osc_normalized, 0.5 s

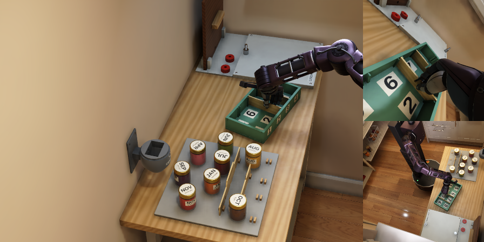R 553 -409 51, -2 4 -100, 7 -100 -4, 2, tips 13 32 105, 18 47 106, 3 45 105, -11 41 103, -23 42 92. Base. Camera 37 1151 1417, 37 -66 -66, -89 -45 -4

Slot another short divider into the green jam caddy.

[-0.001, 0.002, -0.025, 0.000, 0.000, 0.000, 1.00, -0.002, -0.019, 0.005, 0.005, 0.015, 0.015, 0.000, 0.000, 0.000, -0.003, 0.010, 0.013, 0.000, 0.000, 0.000, 0.000, 0.000, 0.000]
